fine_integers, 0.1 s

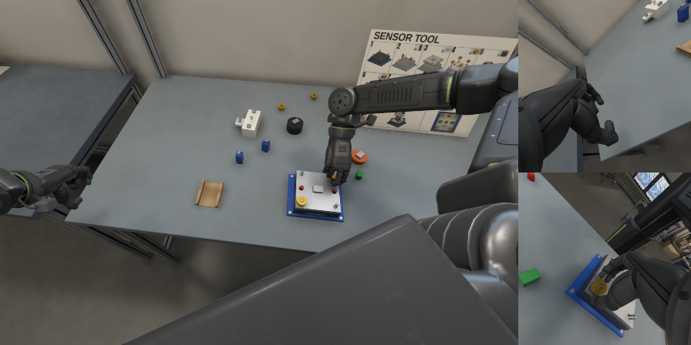R 336 -353 63, 1 1 -100, -89 45 0, 33, tips 13 16 105, 20 62 106, 5 62 105, -8 34 56, -18 33 50. L 492 256 131, 0 0 -100, -92 40 0, 20, tips 14 -17 90, 14 -62 92, 5 -36 62, -8 -34 55, -18 -32 50. Base. Head -23 57. Camera 118 -27 585, 50 -21 -84, -39 -92 0
33602,-35310,6283,-16459,26603,87,3315,1274,1631,10459,1998,6207,10560,503,6205,10530,-843,3356,5584,-1835,3313,4972,49155,25648,13146,-17199,26282,1,1963,1366,-1690,9010,1386,-6199,9159,531,-3627,6204,-850,-3401,5522,-1803,-3235,4964,0,0,0,-3987,9983

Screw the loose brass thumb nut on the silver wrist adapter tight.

33521,-35575,6345,-17982,25754,-43,3315,1262,1625,10459,1999,6200,10561,504,6199,10533,-845,3357,5588,-1819,3314,4984,49152,25646,13165,-17190,26276,-7,2025,1364,-1609,9065,1456,-6182,9126,532,-3628,6215,-857,-3397,5499,-1746,-3240,4903,0,-1,-1,-3983,9983
